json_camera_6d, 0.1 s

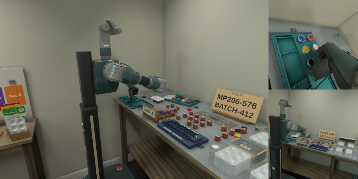R -16 74 1528, 4 97 25, 41 -25 88, 20, tips 15 23 124, 16 72 125, 6 44 67, -10 42 60, -21 41 54. Base. Camera 488, -4 -97 -25
{"arm": {"position": [-0.016, 0.074, 1.528], "rotation": [-0.913, -0.072, 0.402, 0.406, -0.245, 0.880], "gripper": 0.020, "thumb": [0.015, 0.023, 0.124], "index": [0.016, 0.072, 0.125], "middle": [0.006, 0.044, 0.067], "ring": [-0.010, 0.042, 0.060], "little": [-0.021, 0.041, 0.054]}, "base": [0.000, 0.000, 0.000]}

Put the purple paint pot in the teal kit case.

{"arm": {"position": [-0.016, 0.074, 1.528], "rotation": [-0.913, -0.072, 0.401, 0.406, -0.245, 0.880], "gripper": 0.023, "thumb": [0.015, 0.021, 0.124], "index": [0.016, 0.073, 0.125], "middle": [0.006, 0.044, 0.072], "ring": [-0.011, 0.042, 0.063], "little": [-0.021, 0.040, 0.056]}, "base": [0.000, 0.000, 0.000]}
